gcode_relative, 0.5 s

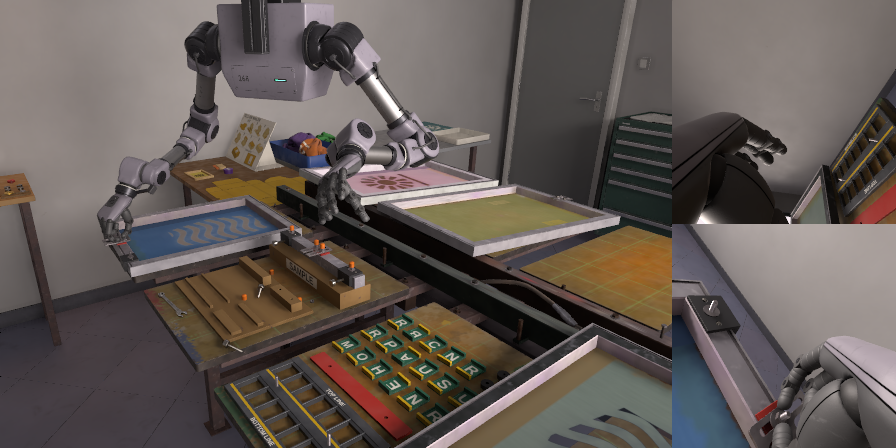R 318 -395 38, -1 0 -100, 100 -8 -1, 4, tips 15 33 108, 22 60 110, 5 43 71, -11 40 63, -27 38 58. L 427 414 282, 42 53 -74, -90 36 -26, 96, tips 15 12 123, 26 -105 124, 5 -106 125, -16 -106 122, -40 -102 103. Base. Camera 1361 842 668, -84 -40 -36, -43 90 0

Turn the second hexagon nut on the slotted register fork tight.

T1 G91 G1 X2.1 Y1.7 Z0.9 A-0.1 B-0.5 C24.3 S3.7
T1 M100 (middle) 0.0 0.3 1.0
